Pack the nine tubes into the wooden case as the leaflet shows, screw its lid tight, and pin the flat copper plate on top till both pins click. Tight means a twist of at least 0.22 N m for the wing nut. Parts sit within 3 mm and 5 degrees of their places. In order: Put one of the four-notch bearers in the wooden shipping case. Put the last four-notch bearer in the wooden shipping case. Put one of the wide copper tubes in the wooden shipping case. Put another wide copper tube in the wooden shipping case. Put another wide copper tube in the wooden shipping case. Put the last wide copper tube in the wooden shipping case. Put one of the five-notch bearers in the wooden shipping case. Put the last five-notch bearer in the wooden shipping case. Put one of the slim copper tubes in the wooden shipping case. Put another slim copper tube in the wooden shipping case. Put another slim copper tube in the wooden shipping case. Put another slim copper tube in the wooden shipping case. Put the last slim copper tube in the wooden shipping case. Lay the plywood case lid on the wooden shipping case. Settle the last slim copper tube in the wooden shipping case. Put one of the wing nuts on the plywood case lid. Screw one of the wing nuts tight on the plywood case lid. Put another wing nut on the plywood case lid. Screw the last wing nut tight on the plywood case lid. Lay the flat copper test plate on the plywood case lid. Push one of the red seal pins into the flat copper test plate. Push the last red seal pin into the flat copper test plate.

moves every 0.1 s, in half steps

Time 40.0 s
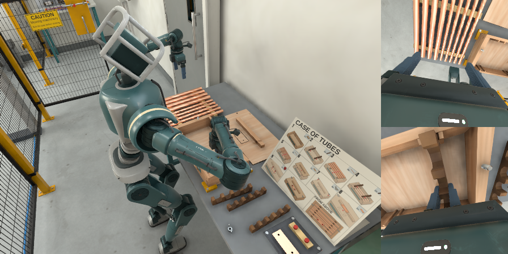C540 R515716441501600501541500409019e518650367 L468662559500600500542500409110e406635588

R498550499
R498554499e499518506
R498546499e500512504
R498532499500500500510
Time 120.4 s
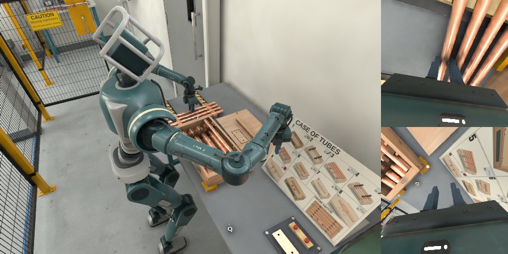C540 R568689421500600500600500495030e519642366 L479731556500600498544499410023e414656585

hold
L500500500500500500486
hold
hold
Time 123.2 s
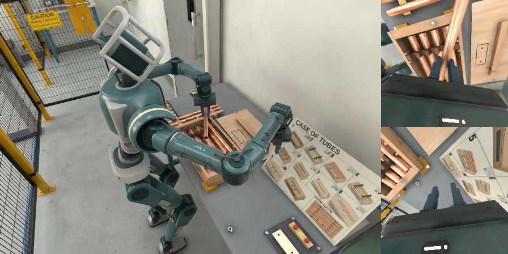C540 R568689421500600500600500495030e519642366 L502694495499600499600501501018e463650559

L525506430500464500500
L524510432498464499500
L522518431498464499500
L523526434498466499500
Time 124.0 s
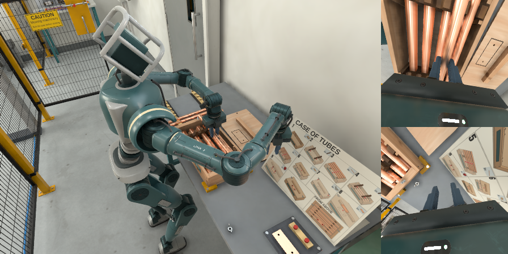C540 R568689421500600500600500495030e519642366 L510707471498600498591502542018e475657537

L500520500
hold
L500500500
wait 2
L498512499
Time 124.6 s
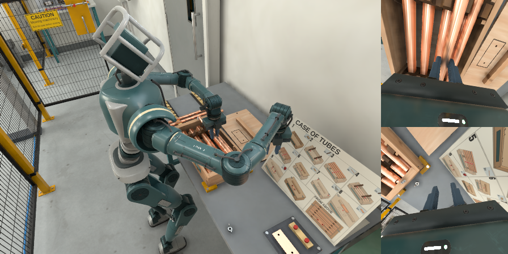C540 R568689421500600500600500495030e519642366 L510710471499600498590502543018e475658537

L497526501
L499534502
L499532502
L498524499
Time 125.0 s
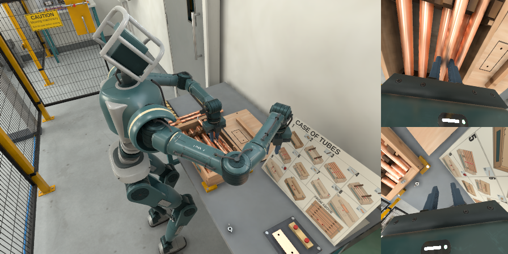C540 R568689421500600500600500495030e519642366 L510717471498600498590502543018e474661537

L500518500502500501510
L500510500502500501505
L500502500500500500500
L500500500
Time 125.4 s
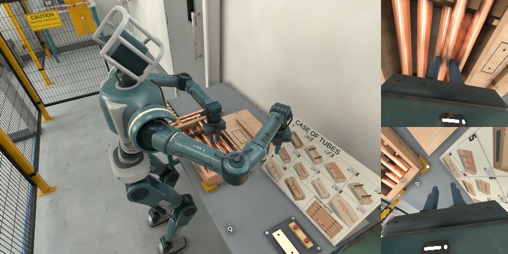C540 R568689421500600500600500495030e519642366 L510719471498600499590502543023e474662536

L500496500
L500480500
L499458502500502500500
L495432515500508500500
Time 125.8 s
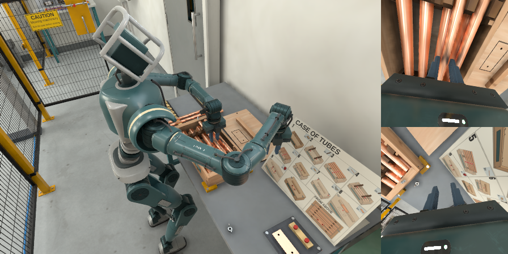C540 R568689421500600500600500495030e519642366 L510716471498600498590502543023e474660537

L491418529500516500500
L489430548502526501500
L486454560502534501500
L486472566502538501500
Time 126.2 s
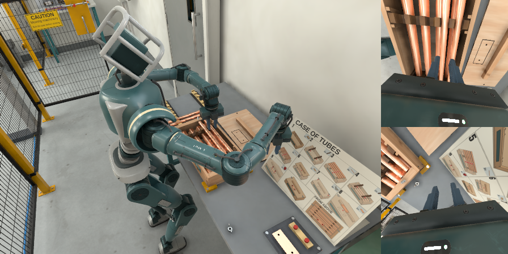C540 R568689421500600500600500495030e519642366 L508700481499600498597502526023e472652546

L486486566502540501500
L484494565502538501500
L484500565502538501500
L486504566502538501500
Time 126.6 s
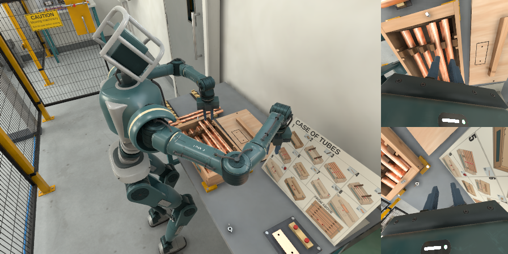C540 R568689421500600500600500495030e519642366 L504698493499600499600501500023e465650557

L486506566501538503500
L486508566501538503500
L486510564502538501500
L485510563500538500500
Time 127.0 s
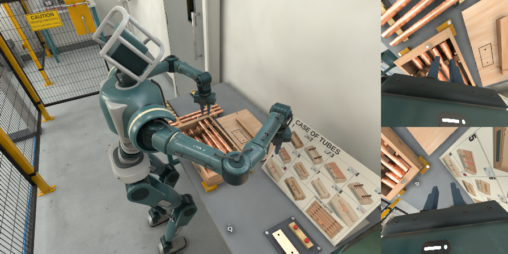C540 R568689421500600500600500495030e519642366 L501699508499600500596501472023e456649567

L484510565500538500500
L484508565502540501500
L486508564502538501500
L486508564500538500500
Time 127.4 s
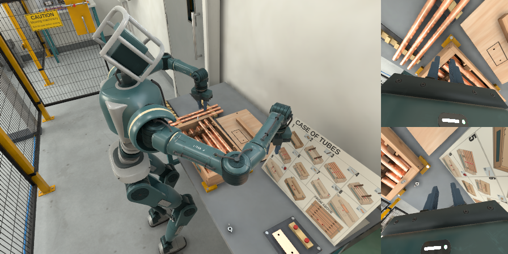C540 R568689421500600500600500495030e519642366 L497701523500600500582500442023e445648576

L486510566499538502500
L486510566501538503500
L486510564502538501500
L485512563500540500500
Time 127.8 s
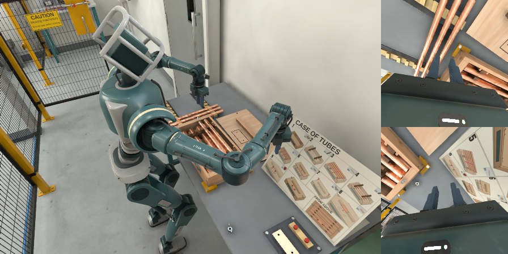C540 R568689421500600500600500495030e519642366 L494703536500600500565500424023e434648581

L485514561500538500500
L490518546500526500500
L495520526502514501500
L498514510502506501500
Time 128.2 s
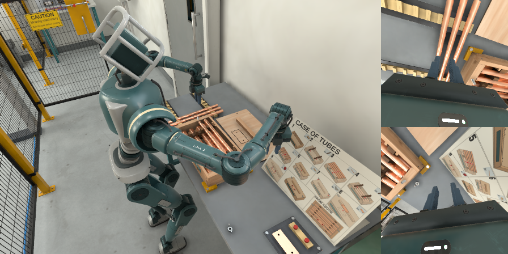C540 R568689421500600500600500495030e519642366 L491707548500600500545500410023e427648584

L499504502500502500500
hold
hold
hold
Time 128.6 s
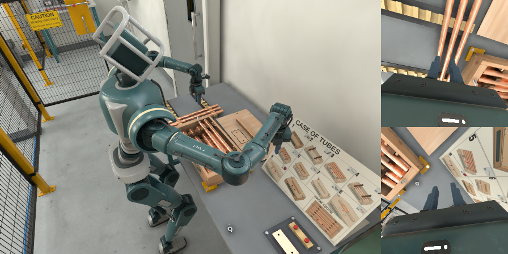C540 R568689421500600500600500495030e519642366 L491708548500600500544500410023e427648584

L489516500
L474534499497500501500
L463558499
L461574500497500501500
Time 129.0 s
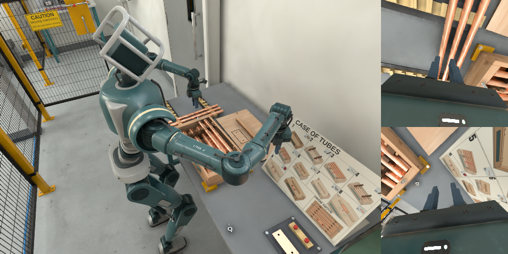C540 R568689421500600500600500495030e519642366 L485717548500600499544499410023e423650585

L472578498
L489566500498500499500
L498548499
L500530500
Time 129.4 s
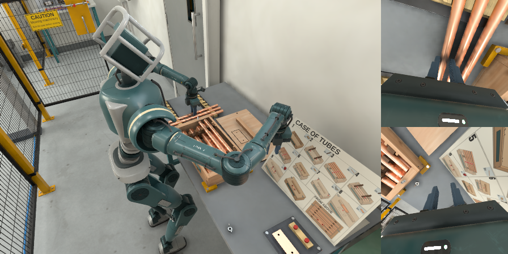C540 R568689421500600500600500495030e519642366 L483730548500600498544498410024e420656584

L498516499
hold
hold
L502500501500500500486
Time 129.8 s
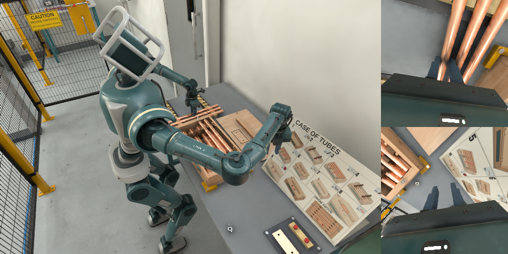C540 R568689421500600500600500495030e519642366 L482731548500600498544498410023e420656584

hold
L501500498
hold
L502496496
L502478496
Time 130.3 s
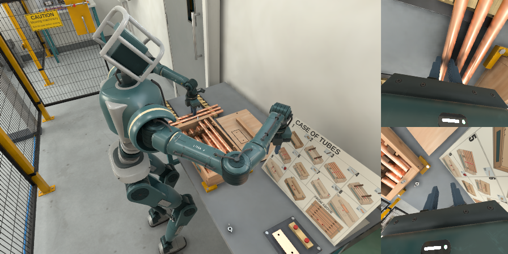C540 R568689421500600500600500495030e519642366 L482731548499600498544499410019e420656584

L502456496
L502428496500498500500
L502408490500494500500
L505404469502484501500
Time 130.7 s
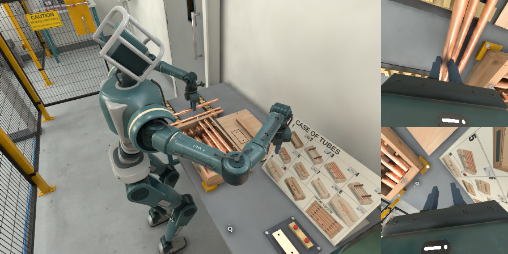C540 R568689421500600500600500495030e519642366 L483717547500600498546498411019e420651585

L510414454502472501500
L513434442500466500500
L515454437501464498500
L515472432501464498500
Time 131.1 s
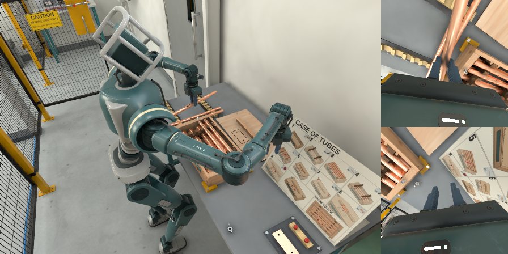C540 R568689421500600500600500495030e519642366 L486702535500600499565499424019e429648583

L515480432500462500500
L515488432500462500500
L517494433500464500500e560500470
L516498435500464500500
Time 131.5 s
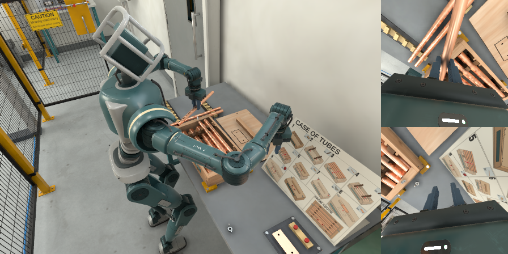C540 R568689421500600500600500495030e519642366 L489699520499600499584500445019e443649577

L515498432498462499500
L515498432498462499500
L515500432498462499500
L515500432500462500500
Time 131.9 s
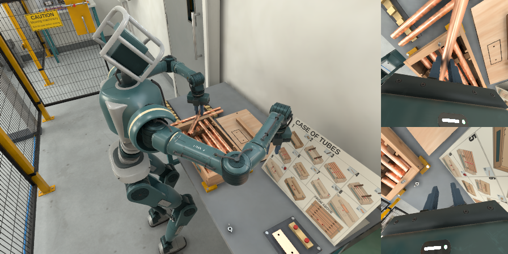C540 R568689421500600500600500495030e519642366 L493699505499600499596501472019e455651568

L515500432500464500500
L515500432499464497500
L514500434499462497500
L514502434498462499500
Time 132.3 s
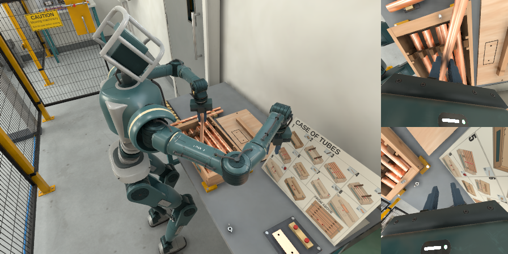C540 R568689421500600500600500495030e519642366 L496699491499600499600501500019e465652557

L515504432497462501500
L515508432498464499500
L515514432500464500500
L514524436500464500500
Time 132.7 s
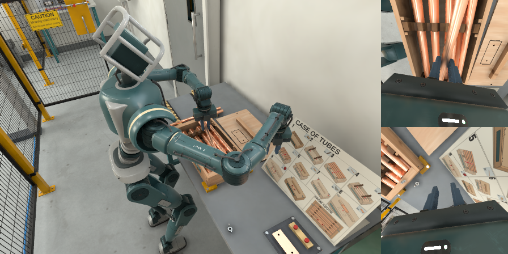C540 R568689421500600500600500495030e519642366 L500701478499600499597502524019e472655544

L513534442498468499500
L510538463498480499500
L503534484498492499500
L500520496498498499500
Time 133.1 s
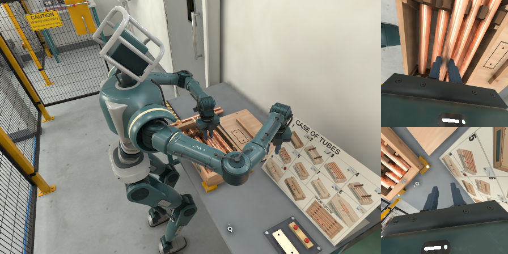C540 R568689421500600500600500495030e519642366 L502709467498600498590502543019e475659536

L500506500
hold
hold
hold
L500512500
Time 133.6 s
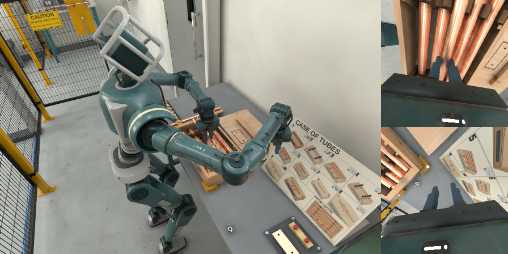C540 R568689421500600500600500495030e519642366 L502710467498600498590502543019e474660536

L500528500
L498534499500498500500
L500532500
L500526500
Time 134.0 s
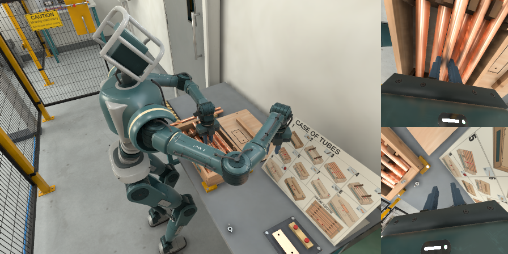C540 R568689421500600500600500495030e519642366 L502717467498600498590502544019e473662536

L500518500500500500510
L500508500500500500505
L500502500
hold
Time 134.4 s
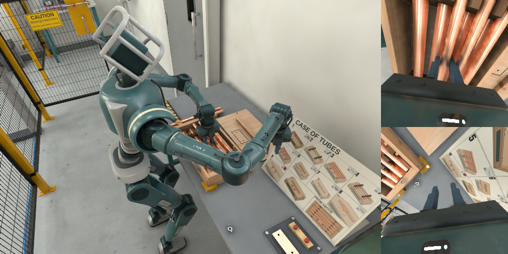C540 R568689421500600500600500495030e519642366 L502719467498600498590502544024e473664536

L500496500
L500480500
L499458502500502500500
L498434514500510500500
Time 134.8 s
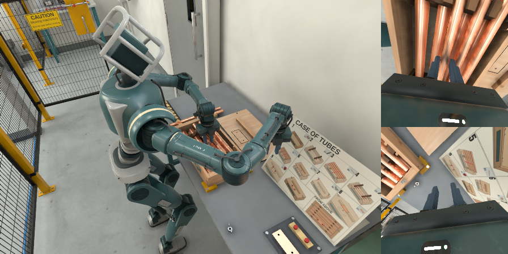C540 R568689421500600500600500495030e519642366 L502715468498600498590502543024e474661536

L498420530502518501500
L495430544502526501500
L494452557502534501500
L493472563502538501500
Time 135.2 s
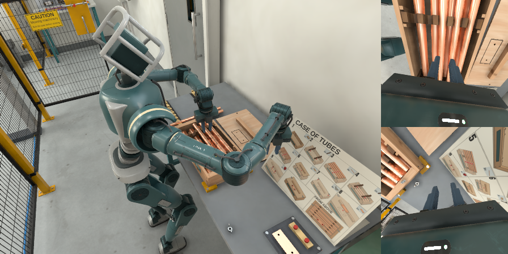C540 R568689421500600500600500495030e519642366 L501700476499600499597502525024e473653544

L496484562502538501500
L494494561502538501500
L494498561502538501500
L496504562502538501500
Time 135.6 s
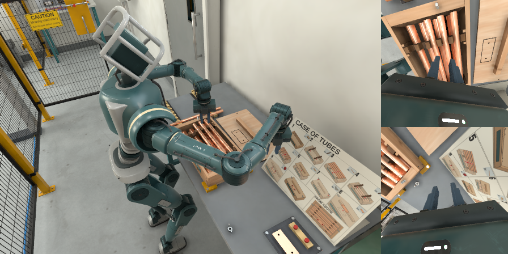C540 R568689421500600500600500495030e519642366 L500698488499600499600501500024e467650555

L496506562502538501500
L494508561501538503500
L494508561499538502500
L494508561500538500500
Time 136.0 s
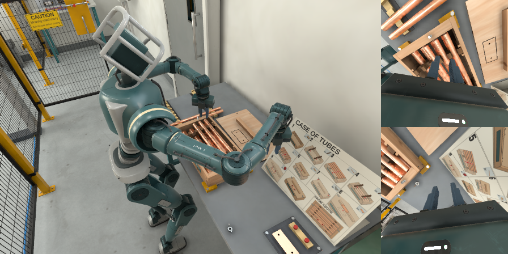C540 R568689421500600500600500495030e519642366 L498699503499600500595501468024e458649565

L494508561502538501500
L494508561502540501500
L496510562500540500500
L496510562500538500500
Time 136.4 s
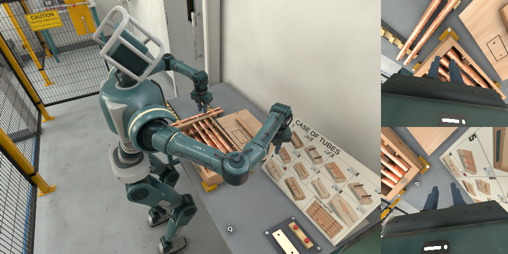C540 R568689421500600500600500495030e519642366 L497701517500600500581500442024e449649573

L494510561502538501500
L495510559502538501500
L495510559499538502500
L494510561499538502500
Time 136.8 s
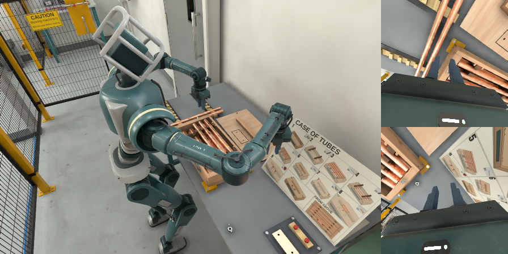C540 R568689421500600500600500495030e519642366 L496703528500600500564500424024e440648579

L495512559500536500500
L496518542502526501500
L497520525502516501500
L500512511
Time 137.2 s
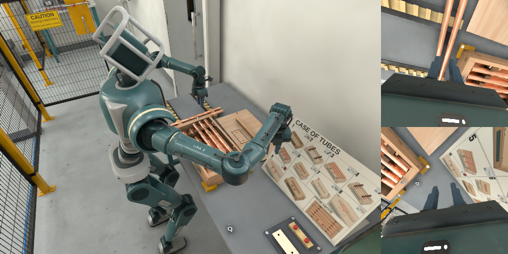C540 R568689421500600500600500495030e519642366 L495707540500600500544500410024e434648581

L501504503500502500500
hold
hold
hold
L487516499
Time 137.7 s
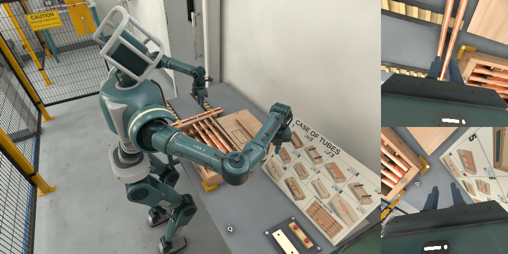C540 R568689421500600500600500495030e519642366 L495708540500600500544500410024e434648581

L474536499498500499500
L464560501496500500500
L461576500
L474576499
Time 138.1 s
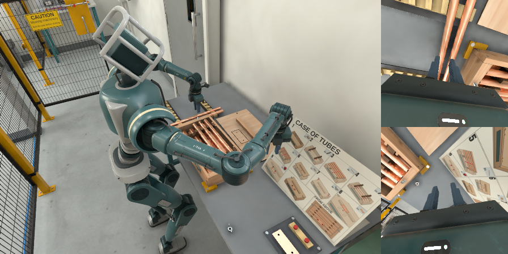C540 R568689421500600500600500495030e519642366 L488720540500600498544499410024e428653583

L489566500498500499500
L498550499
L501532498
L501514498
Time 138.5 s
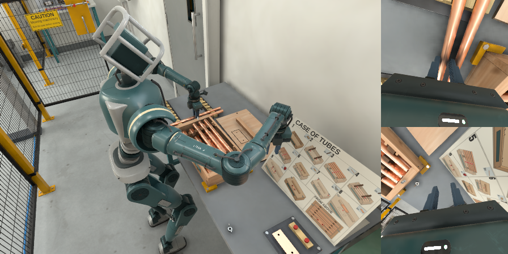C540 R568689421500600500600500495030e519642366 L486731540500600498544498410024e427658582

hold
hold
L500500500500500500485
hold
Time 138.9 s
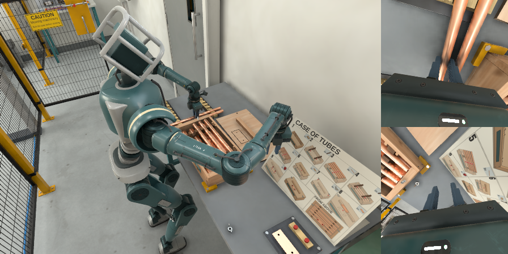C540 R568689421500600500600500495030e519642366 L486731540500600498544498410019e427658582

L502500496
hold
L502490495
L502472496
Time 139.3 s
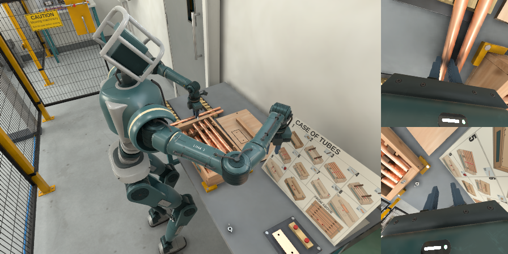C540 R568689421500600500600500495030e519642366 L486730540499600498544498410019e427658582

L503444493498498499500
L501418492500494500500
L501412478502486501500
L503420460502476501500
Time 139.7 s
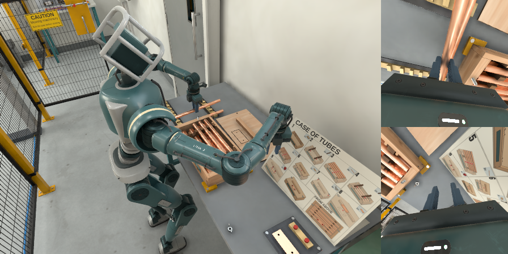C540 R568689421500600500600500495030e519642365 L486713536500600498551498414019e428652583

L505436445500468500500
L505456441501466498500
L505472441501464498500
L506480439500464500500
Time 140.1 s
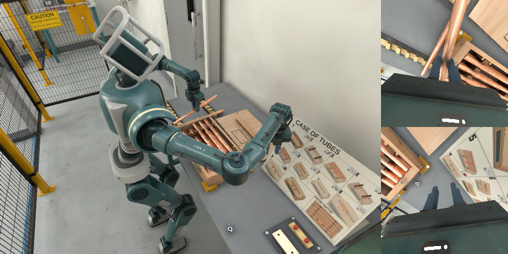C540 R568689421500600500600500495030e519642366 L488704523500600499571499430019e437651580

L506486439500464500500
L507492437500464500500
L506496439500464500500
L506498439498464499500
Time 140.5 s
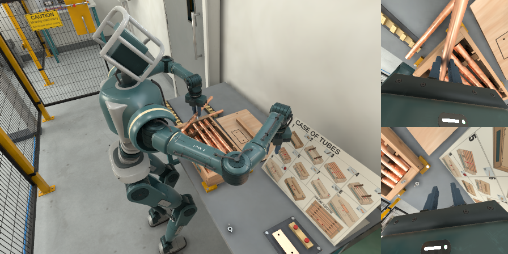C540 R568689421500600500600500495030e519642366 L489703510500600499588500452019e448652573

L506498439498464499500
L506500439500464500500
L506500439500464500500
L504500438498464499500
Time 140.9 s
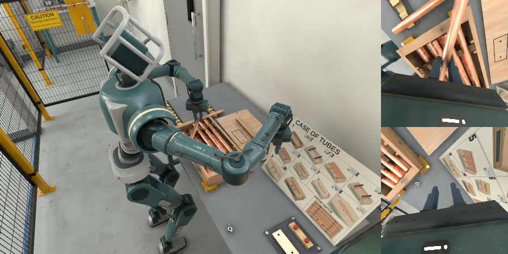C540 R568689421500600500600500495030e519642366 L491703496499600499598501478019e458655564

L506498439498464499500
L506498439498464499500
L507500437498464499500
L505502436500464500500
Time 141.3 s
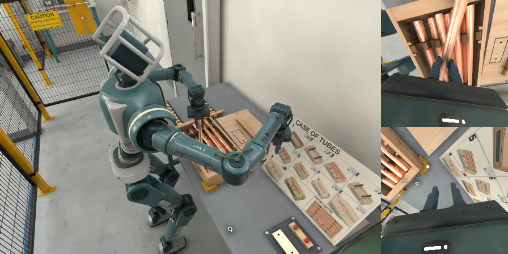C540 R568689421500600500600500495030e519642366 L492703483499600499600501505019e466657553

L504504438500464500500
L506506439498464499500
L506510439498464499500
L506514439497464501500
